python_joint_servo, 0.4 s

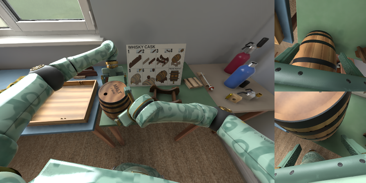R joints 66 10 -80 124 73 -111 87, 366 89 895, 34 40 -85, 77 -64 0, 110. L joints 85 27 -77 63 155 -140 -70, 515 189 899, -50 -16 -85, 31 -95 -1, 110. Torso joints 275. Base. Head 8 50. Camera 168 11 1306, 64 9 -77, 14 -99 0
right.servo_j([1.157, 0.169, -1.395, 2.158, 1.275, -1.939, 1.519])
right.gripper.move(0.110)
left.servo_j([1.486, 0.476, -1.337, 1.096, 2.702, -2.436, -1.216])
left.gripper.move(0.110)
torso.move(0.275)
base.move(0.000, 0.000, 0.000)
head.move(0.140, 0.873)

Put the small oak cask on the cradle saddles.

right.servo_j([1.151, 0.172, -1.393, 2.147, 1.263, -1.922, 1.493])
left.servo_j([1.477, 0.482, -1.331, 1.105, 2.690, -2.425, -1.216])
